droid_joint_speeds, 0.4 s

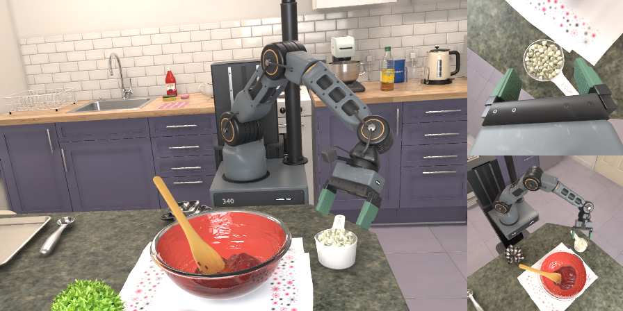R joints -39 40 83 -44 61 -73, 557 250 97, 43 -43 -79, -70 -71 0, 94. Torso joints 528. Camera 1426 137 508, -95 -12 -29, -10 99 -8

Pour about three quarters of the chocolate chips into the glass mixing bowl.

[0.08, 0.18, -0.02, -0.09, -0.19, 0.08, 0.00, 0.000]
